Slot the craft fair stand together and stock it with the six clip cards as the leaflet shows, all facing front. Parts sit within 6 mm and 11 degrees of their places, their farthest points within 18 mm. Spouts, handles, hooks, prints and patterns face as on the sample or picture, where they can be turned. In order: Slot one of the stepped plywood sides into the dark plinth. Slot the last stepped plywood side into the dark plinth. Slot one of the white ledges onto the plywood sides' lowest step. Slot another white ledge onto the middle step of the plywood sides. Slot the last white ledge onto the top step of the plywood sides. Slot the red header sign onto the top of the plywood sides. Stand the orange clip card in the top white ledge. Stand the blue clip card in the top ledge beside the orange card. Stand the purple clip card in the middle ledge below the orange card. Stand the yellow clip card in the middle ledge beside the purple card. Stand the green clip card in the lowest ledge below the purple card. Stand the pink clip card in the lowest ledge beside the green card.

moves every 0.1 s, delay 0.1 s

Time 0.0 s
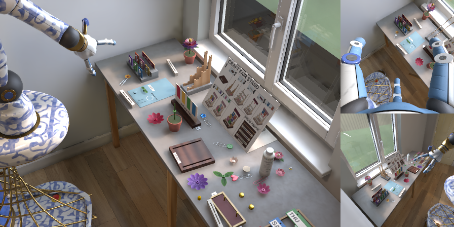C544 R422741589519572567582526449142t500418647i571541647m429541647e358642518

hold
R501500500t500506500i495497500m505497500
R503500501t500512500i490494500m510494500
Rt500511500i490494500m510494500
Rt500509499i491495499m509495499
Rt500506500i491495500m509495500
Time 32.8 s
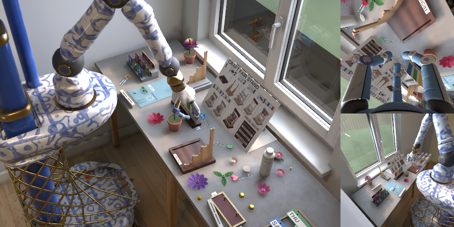C544 R518784552537593501437525574027t500479647i518511647m482510647e453657550

R501484551506503500500
R501488551506502500500
R501492553506502501500
R501497553506503501500
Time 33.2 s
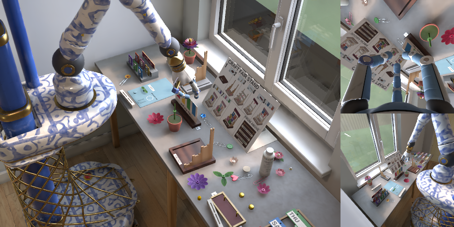C544 R518777574538592507440519578027t500479647i518511647m482510647e448654561

R501501554506503501500e501506528
R501505553505502502500
R501508553504502502500
R501511552504503503500
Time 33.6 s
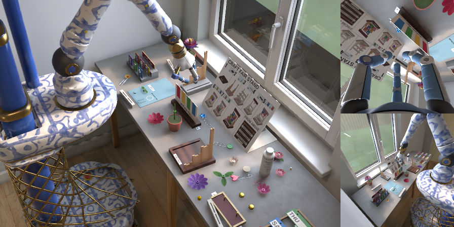C544 R519777598536592513443511582027t500479647i518511647m482510647e448656573

R501513552503503503500
R501516551502503503500
R501518550501503504500
R501520550501503505500
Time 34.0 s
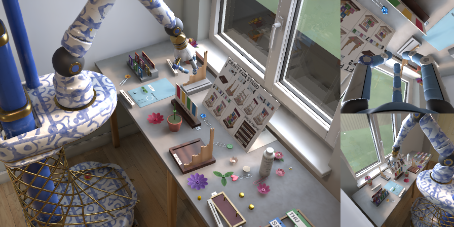C544 R519783620532594515447505584027t500479647i518511647m482510647e450664587

R501521549501504504500
R502524544500503504500e504532533
R503526538500502504500e505534529
R504524524e507527518
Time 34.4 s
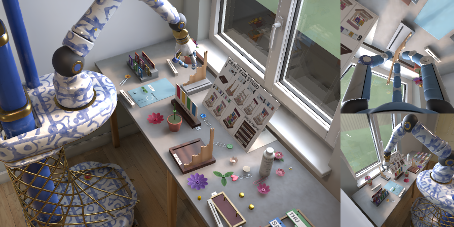C544 R519794643525596513451500587027t500479647i518511647m482510647e453681605

R504519510501501500500e507518508
R503510502
hold
R500500499
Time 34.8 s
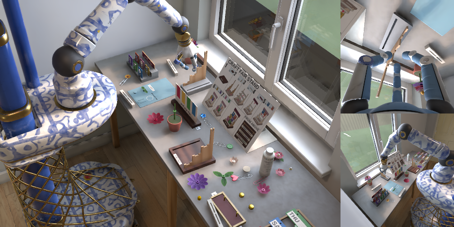C544 R520801648524596514452499588027t500479647i518511647m482510647e455685607

hold
hold
hold
R501506501
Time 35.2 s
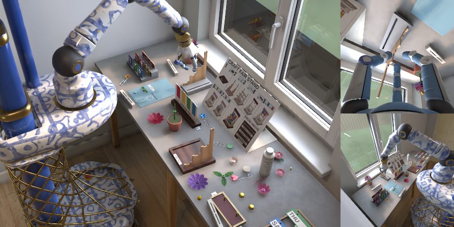C544 R520801648524596514452499588027t500479647i518511647m482510647e455685607

R503513502
R504517502
R504517502
R504517502
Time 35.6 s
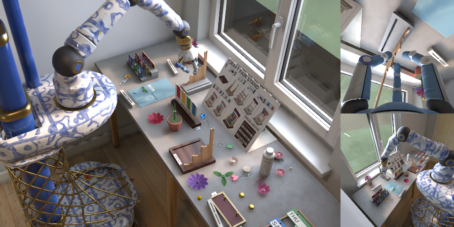C544 R522806649524596514452499588027t500479647i518511647m482510647e457689608

R504517502
R504515502
R503513501
R502507501
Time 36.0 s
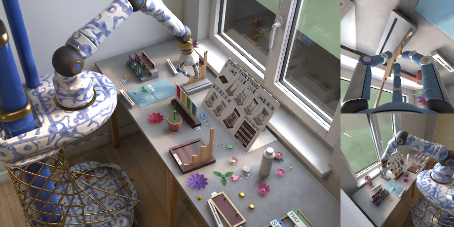C544 R523813650524596514452499588027t500479647i518511647m482510647e460695610

R501502500
R500500500500499500500
hold
hold
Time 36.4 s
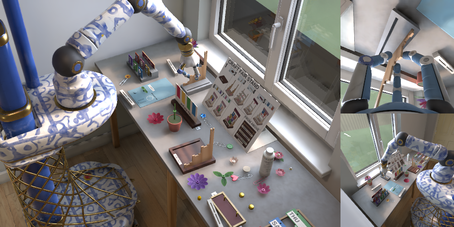C544 R524815650524596514451499587027t500479647i518511647m482510647e461697610

Rt500504500i497498500m503499500
Rt500506500i495497500m505498500
Rt500506500m505497500
Rt500506500i495497500m505497500
Rt500506500i495497500m505497500
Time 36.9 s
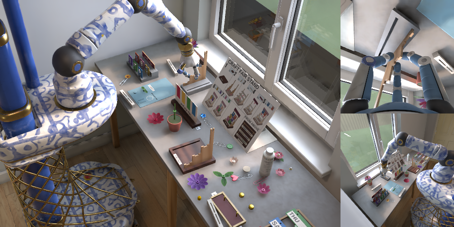C544 R524815650524596514451499587017t500484647i514508647m485508647e461697610

Rt500506500i495497500m505497500
Rt500506499i495497499m505497499
Rt500500499i495496499m501499499
Rt500500499i495496499
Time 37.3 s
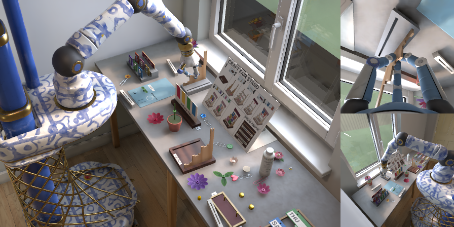C544 R524815650524596514451499587007t500489648i509506647m490506647e461697610

Ri495496499
Rt500509496i494495495m508495496
Rt500515493i488492490m515491491
Rt500518490i484489486m519489487
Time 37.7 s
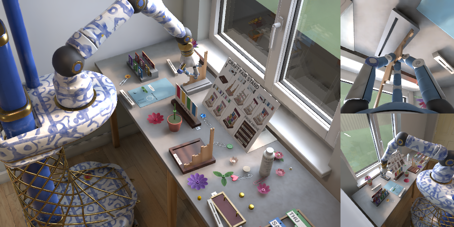C544 R524815650524596514451499587004t500488647i505505647m491505646e461697610

Rt500517491i484489488
hold
Ri486489489m515489489
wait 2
R500498500
R500495500
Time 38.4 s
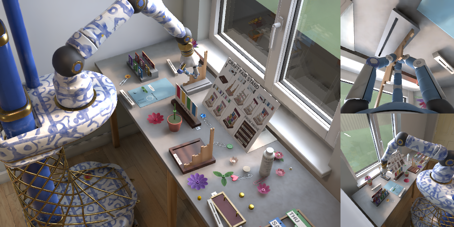C544 R524815650524596514451499587000t500490647i504505645m495505645e461697610

R500488500i485489489
R499480499
R499471492
R498464485501501499500
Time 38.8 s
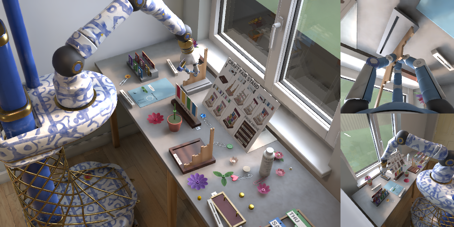C544 R524810650524596514451499587000t500490647i504505645m496505645e459694609

R497459477
R497457472501501498500
R497457470
R496457469500501499500
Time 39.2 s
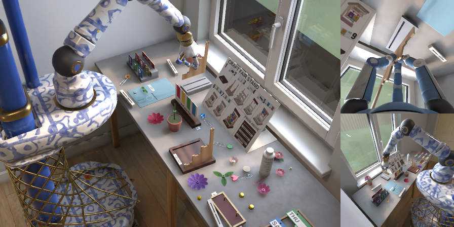C544 R523793641526595515452499588000t500490647i504505645m495504645e455678601

R496458467500501499500e482467475
R496460465500501499500e481469474
R496464462500501499500e482472472
R495467459500501499500
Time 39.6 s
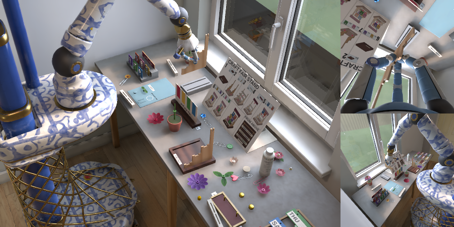C544 R521775627529594516453499588000t500490647i504505645m495504645e448663589

R494472456499501499500
R495478453499501499500
R495487450499501500500
R494495448498501500500
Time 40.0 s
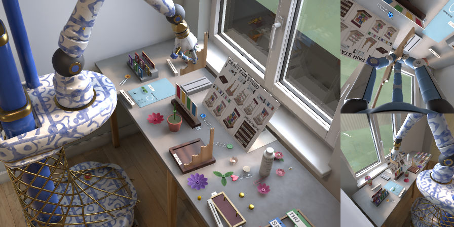C544 R519763608531594515455501589000t500490647i504504645m495504645e440653576

R494503449498502500500
R494511450
R494519452499501501500
R494525455
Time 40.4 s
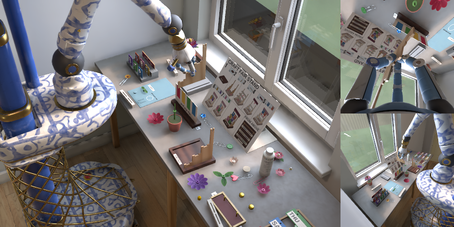C544 R516764586532594513456502590000t500490647i504505645m495504645e438650566

R495530458499501501500
R495533460499501502500
R495536463
R496538465501500501500
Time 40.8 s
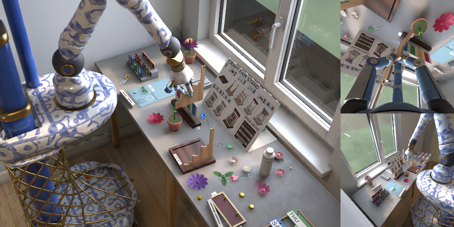C544 R514777567530595511457503590000t500490647i504505645m495504645e446653556

R496539467501500501500
R496540468501501501500
R497540473500501501500
R497537479500500501500
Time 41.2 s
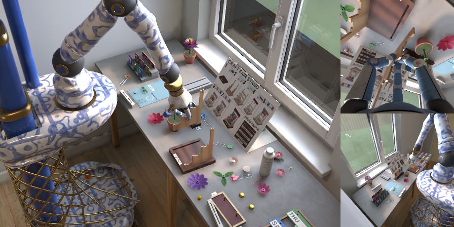C544 R513794552528595512458501591000t500490647i504504645m495504645e458662539

R498530489
R499521496
R499511500
hold
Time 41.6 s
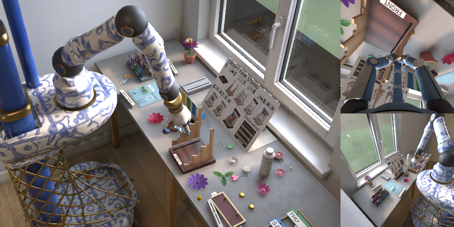C544 R512807546527595512458500591000t500490647i504504645m495504645e465672530

hold
hold
hold
hold
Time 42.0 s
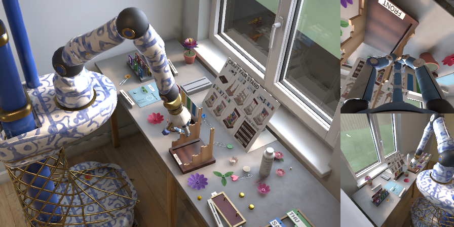C544 R512808546527595512458501591000t500490647i504505645m495504645e466673529

hold
R501502499499500499500
R501504499497500499500
R501505500496500499500
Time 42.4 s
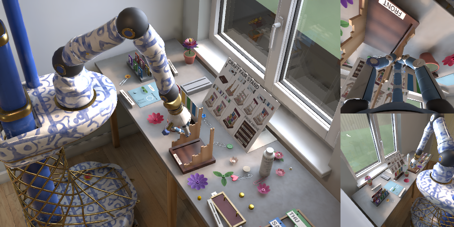C544 R512809546528595511458501591000t500490647i504505645m495504645e466673529

R501505500496500498500
hold
R500500500499500500500
hold
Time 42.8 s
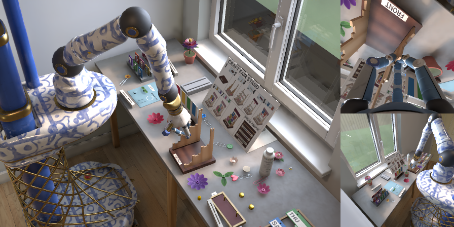C544 R512811546530595507458507590000t500490647i504505645m495504645e468674533

R500500500
hold
hold
hold
